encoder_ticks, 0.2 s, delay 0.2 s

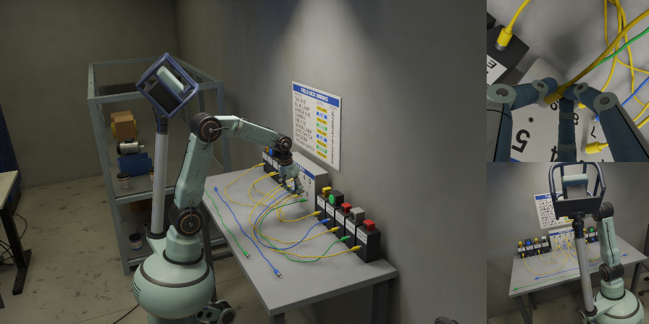R joints 3 2 104 -1 48 -98, 471 -26 128, 24 -3 -97, -9 99 -5, 5, tips 0 -22 145, 2 0 146, -7 2 147. Torso joints 149. Base. Camera -453 -1409 937, 41 84 -37, 88 -46 -7
2078,2073,3235,2038,2595,938,5,0,-22,145,2,0,146,-7,2,147,149,0,0,2048

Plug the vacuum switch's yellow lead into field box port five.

2073,2082,3211,2030,2615,946,23,0,-2,135,-24,-14,122,24,-14,121,149,0,0,2048
